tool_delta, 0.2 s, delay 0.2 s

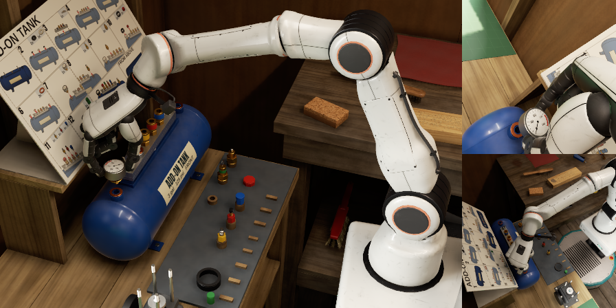R -252 996 1188, 1 100 2, -97 2 -26, 24, tips 21 35 176, 22 98 178, 9 64 89, -14 61 79, -31 59 72. Base. Camera 1263, 0 63 78, 100 -1 0

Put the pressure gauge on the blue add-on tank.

R501503510499501498485t501524494i503476494m500500500r499500500l501500500 B500500500
